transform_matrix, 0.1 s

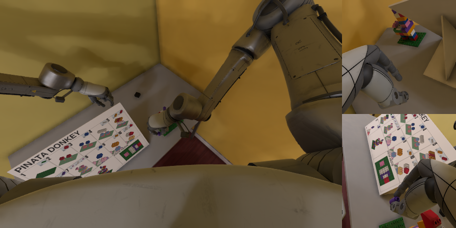R 337 40 160, 1 0 -100, 6 100 0, 3, tips 16 36 134, 19 62 136, 7 49 68, -11 46 60. L 515 311 163, 0 0 -100, -10 99 0, 14, tips 15 -29 134, 17 -72 136, 7 -47 80, -11 -44 71. Base. Camera 122 -3 711, 49 -4 -87, -7 -100 0
right matrix: -0.998 0.058 0.009 0.337 0.058 0.998 0.004 0.040 -0.008 0.005 -1.000 0.160; gripper: 0.003; thumb: 0.016 0.036 0.134; index: 0.019 0.062 0.136; middle: 0.007 0.049 0.068; ring: -0.011 0.046 0.060
left matrix: -0.995 -0.103 -0.001 0.515 -0.103 0.995 0.001 0.311 0.001 0.001 -1.000 0.163; gripper: 0.014; thumb: 0.015 -0.029 0.134; index: 0.017 -0.072 0.136; middle: 0.007 -0.047 0.080; ring: -0.011 -0.044 0.071
base: 0.000 0.000 0.000

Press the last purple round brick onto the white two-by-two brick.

right matrix: -0.994 -0.108 -0.002 0.339 -0.108 0.994 0.004 0.026 0.002 0.005 -1.000 0.176; gripper: 0.000; thumb: 0.019 0.054 0.128; index: 0.021 0.044 0.129
left thumb: 0.015 -0.030 0.134
